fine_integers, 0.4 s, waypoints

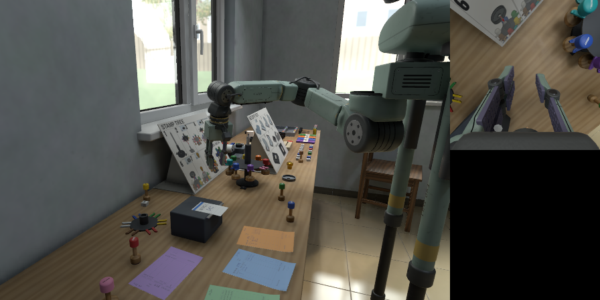R 700 -60 149, 13 -17 -98, -75 -66 1, 34. Base. Camera 364 825 436, 31 -92 -25, -95 -32 0
69971,-5952,14857,27642,-12398,2931,3432,0,0,0

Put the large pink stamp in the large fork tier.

70531,8635,14016,27991,-12607,2138,4045,1,-14,-1
